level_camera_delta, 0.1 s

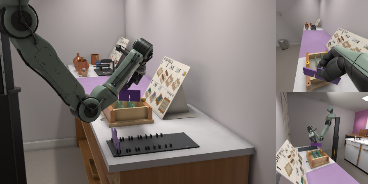R -68 359 1600, -47 87 14, 31 1 95, 0, tips 20 46 148, 31 63 150, 7 64 149, -14 52 68. Base. Camera 559, 0 24 97, 100 1 0

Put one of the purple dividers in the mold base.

R498496547502481500500t502517493i498490496m500492496r500500500 B500500500
